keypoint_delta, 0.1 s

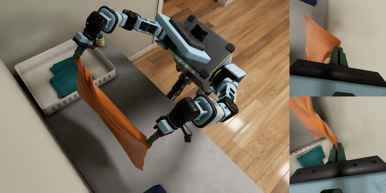R -291 861 763, -54 70 -46, -54 -71 -46, 4. L 75 863 331, -63 70 -34, -54 -71 -46, 4. Base. Camera 1367, 5 84 53, 100 -6 0

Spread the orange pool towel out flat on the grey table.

R500500500503503502498496498 L500500500503502502498496498 B500500500
